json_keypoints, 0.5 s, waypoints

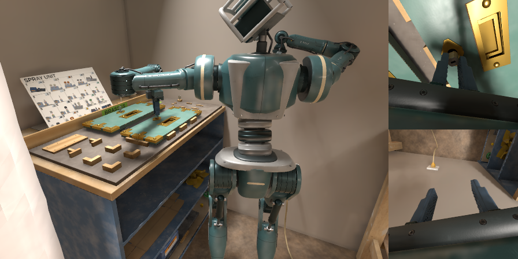R 359 -139 228, 0 0 -100, 0 100 0, 60. L 190 470 84, -1 0 -100, -82 -57 1, 18. Base. Camera -906 136 461, 91 12 -39, 12 -99 -1
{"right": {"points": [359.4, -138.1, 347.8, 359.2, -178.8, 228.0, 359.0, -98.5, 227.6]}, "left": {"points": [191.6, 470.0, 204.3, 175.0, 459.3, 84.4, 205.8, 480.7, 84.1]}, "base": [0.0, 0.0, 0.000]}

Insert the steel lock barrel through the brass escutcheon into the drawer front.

{"right": {"points": [359.3, -138.3, 347.5, 359.2, -179.0, 227.7, 358.9, -98.7, 227.4]}, "left": {"points": [192.0, 471.7, 196.4, 182.6, 466.0, 76.5, 199.0, 477.4, 76.4]}, "base": [-0.1, 0.1, 0.000]}
